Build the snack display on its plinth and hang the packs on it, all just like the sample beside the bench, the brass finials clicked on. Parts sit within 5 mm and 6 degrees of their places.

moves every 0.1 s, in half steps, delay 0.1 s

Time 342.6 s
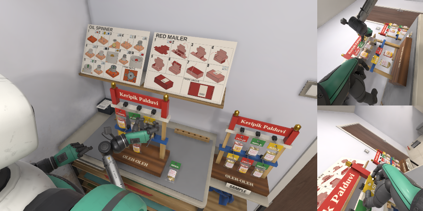C536 R493622391538486591592499462025t516519607i516575607m506543575r490540566l479539560e489654286 L414670382540554574425566492040t515491615i515416616m506457574r490460566l479461559e340636275

R494502484
R495502486
hold
R499500498
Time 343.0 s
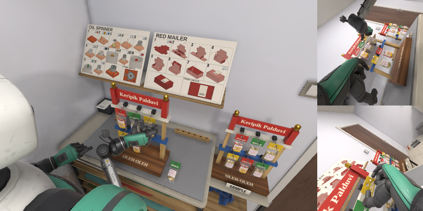C536 R492622388538484591592499462025t516519607i516575607m506543575r490540566l479539560e489654284 L414670382540554574425566492040t515491615i515416616m506457574r490460566l479461559e340636275

hold
R500500500
hold
hold
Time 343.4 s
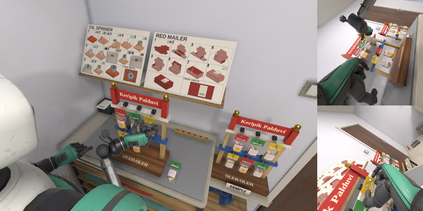C536 R492622388538484591592499462025t516519607i516575607m506543575r490540566l479539560e489654284 L414670382540554574425566492040t515491615i515416616m506457574r490460566l479461559e340636275

hold
hold
R491502481
R484506461
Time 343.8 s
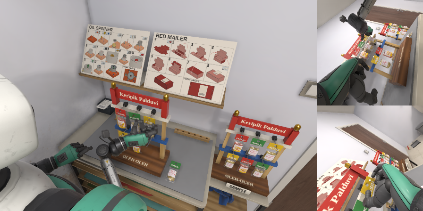C536 R492622387538484591592499461025t516519607i516575607m506543575r490540566l479539560e489655284 L414670382540554574425566492040t515491615i515416616m506457574r490460566l479461559e340636275

R481506448497498497500
R481506448495494494500
R489500460491490484500
R497492476486486475500e552496465
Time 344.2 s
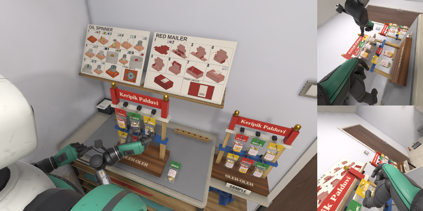C536 R487624377534486593593495465025t516519607i516575607m506543575r490540566l479539560e490656276 L414670381540554574425566492040t515491615i515416616m506457574r490460566l479461559e340636275

R505490485482482473500
R508492488482482473500
R509496489482482470500
R509500489482482470500
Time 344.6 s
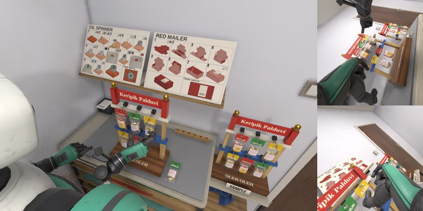C536 R488622373520493598594472479025t516519607i516575607m506543575r490540566l479539560e502655268 L414670382540554574425566492040t515491615i515416616m506457574r490460566l479461559e340636275

R511504491483482472500
R512510492483482472500
R512516492483480472500
R511520491482480473500
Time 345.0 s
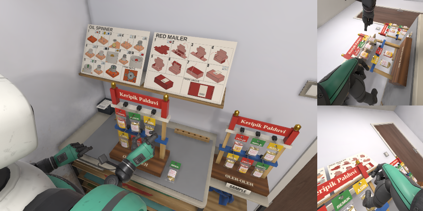C536 R489624372506504600587450497025t516519607i516575607m506543575r490540566l479539560e515650260 L414670382540554574425566492040t515491615i515416616m506457574r490460566l479461559e340636275

R511522491481480472500
R511524491481480472500
R513528491483480472500
R513532491483480472500e555446481
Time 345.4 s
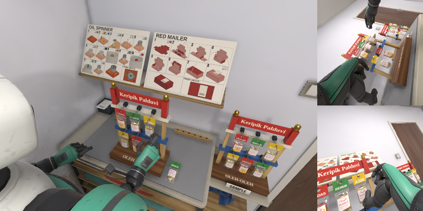C536 R491630370493518598573434517025t516519607i516575607m506543575r490540566l479539560e528640253 L414670382540554574425566492040t515491615i515416616m506457574r490460566l479461559e340636275

R511536491482480473500e551444485
R511536491482480473500
R511536491482480473500
R511540491482480473500
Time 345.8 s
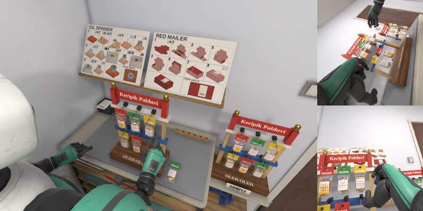C536 R494638368484533593555424536025t516519607i516575607m506543575r490540566l479539560e539629249 L414670382540554574425566492040t515491615i515416616m506457574r490460566l479461559e340636275

R511540491482480473500
R509538492482480473500
R509538492482478473500
R509536492482478473500
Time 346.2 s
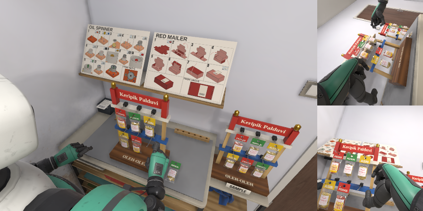C536 R495647365479549585532422553025t516519607i516575607m506543575r490540566l479539560e545619247 L414670382540554574425566492040t515491615i515416616m506457574r490460566l479461559e340636275

R508532491482480473500
R505526493483482475500
R505516496487484479500
R502506499491488484500
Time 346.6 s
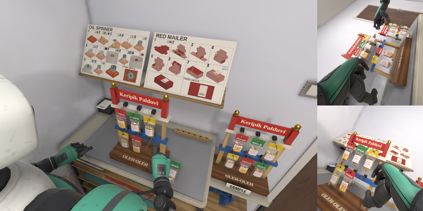C536 R497655364478563574508425566025t516519607i516575607m506543575r490540566l479539560e548611246 L414670382540554574425566492040t515491615i515416616m506457574r490460566l479461559e340636275

R502500499
hold
hold
hold
R498504501 L500504500
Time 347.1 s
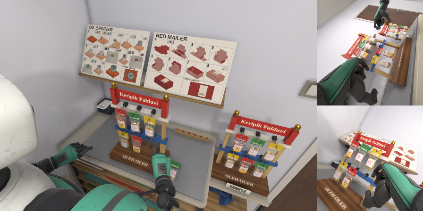C536 R497655363479566572502427568025t516519607i516575607m506543575r490540566l479539560e549609246 L414670382540554574425566492040t515491615i515416616m506457574r490460566l479461559e340636275

R498514501e497520497 L500514500e490508506
R500528500e496538493 L500526500e481520511
R500542500e495552491 L500542500e481534511
R500548500e492560491 L500548500e488540511
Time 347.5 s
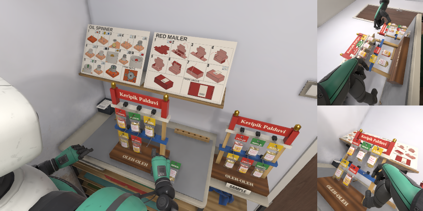C536 R497660363479567572502427568025t516519607i516575607m506543575r490540566l479539560e548613246 L414674382539554574425566492040t515491615i515416616m506457574r490460566l479461559e338638276

R500552500500500500500e491562489 L500554500e494540508
R500548500e493556492 L500548500e495538507
R501540502e496548495 L500540500e494536505
R500538500e496546495 L500536500e493534504
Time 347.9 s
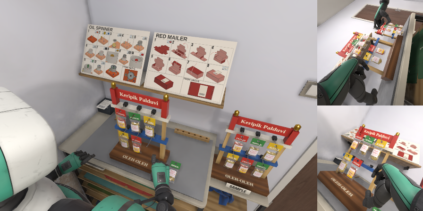C536 R497671363479567571502427569025t516519607i516575607m506543575r490540566l479539560e546626244 L414686382540554574425566492040t515491615i515416616m506457574r490460566l479461559e336647278

R500540500498500501500e495548494 L500540500e495534504
R498538501e495548494 L500538500e495534504
R498538501e496548495 L500538500e495534504
R500540500e493550492 L500540500e494534505
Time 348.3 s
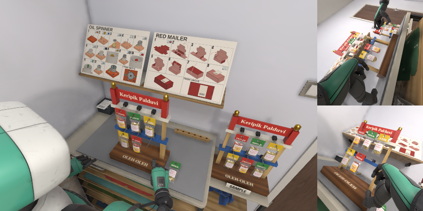C536 R497680363479567571502428569025t516519607i516575607m506543575r490540566l479539560e545637243 L414694381540554574425566492040t515491615i515416616m506457574r490460566l479461559e335654279

R500538500e488554486 L500538500e494534505
R500528500502500499500e487554485 L500530500e492530507
R500516500e484546482 L500516500e491520505
R500504500e480532483 Le493506504
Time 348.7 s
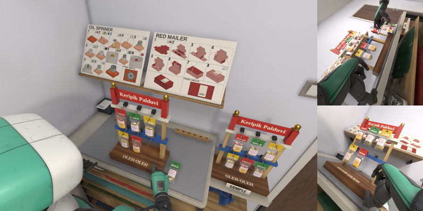C536 R497688363479567571502427569025t516519607i516575607m506543575r490540566l479539560e543648240 L414702382539554574425566492040t515491615i515416616m506457574r490460566l479461559e334661280

hold
hold
hold
hold
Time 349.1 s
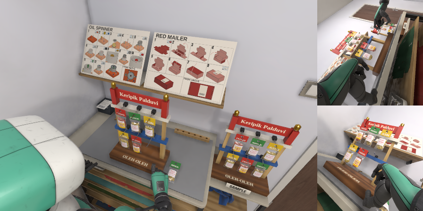C536 R497687363479567571502427569025t516519607i516575607m506543575r490540566l479539560e541652238 L414702381539554575425566492040t515491615i515416616m506457574r490460566l479461559e333662280

R507494499496494498500
R514486498492488494500t500497500i499503500
R528474505485482492500t499492507i498509508
R539464511481478490500t499488513i499514516
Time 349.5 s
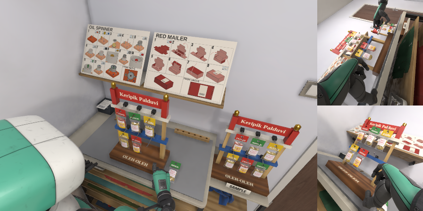C536 R499685363477570567496430572027t516517607i516576608m506543575r490540566l479539560e545647239 L414702381539554575425566492040t515491615i515416616m506457574r490460566l479461559e333662280

R535466509484482490500t499486516i499513516
R524474506489488494500t502483511i500516509
R520480504490490495500t501483504i500514502
R520480504490490495500t500489500i501510499
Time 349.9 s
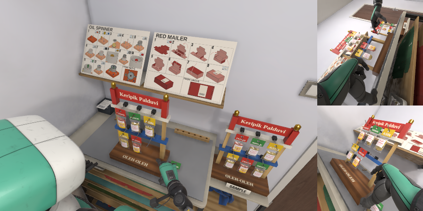C536 R506679364474579556483439577057t516498624i514598626m506543575r490540566l479539560e553629245 L414702382539554575425566492040t515491615i515416616m506457574r490460566l479461559e333662280

R520480504492490494500t499494499
R517480504493490495500
R518476503492488494500e499506493
R521476500489488491500e500502497 L500502500
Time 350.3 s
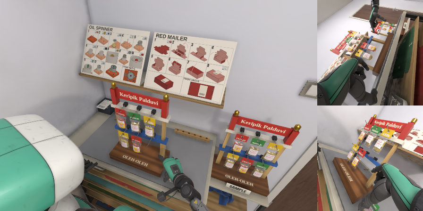C536 R509674365472583549474445579069t515489624i515604624m506543575r490540566l479539560e554621247 L414702382539554575425566492040t515491615i515416616m506457574r490460566l479461559e333662280

R527478500488488489500
R528472502488484489500
R534470502487478485500e506478516
R535476501486472483500e509470529 Le497502500
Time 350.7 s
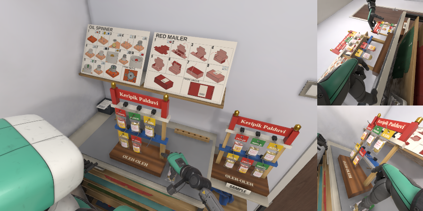C536 R515669365475589538461455580069t515489624i515604624m506543575r490540566l479539560e554620248 L414702382540554575425566492040t515491615i515416616m506457574r490460566l479461559e333662280

R532486504486472483500e510460539
R528498505484470482500e509450550
R528508508486468481500e508452557
R524524509487470482500e504460563
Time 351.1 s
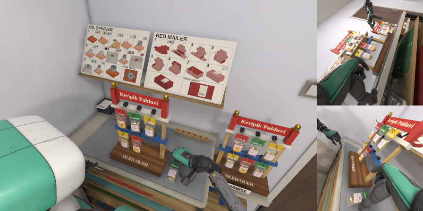C536 R522667365481596523439470574069t515489624i515604624m506543575r490540566l479539560e556612255 L414702382539554575425566492040t515491615i515416616m506457574r490460566l479461559e333662280

R519538513488470484500
R516556515490470482500
R513570518490468482500
R510580521490468485500e486480600
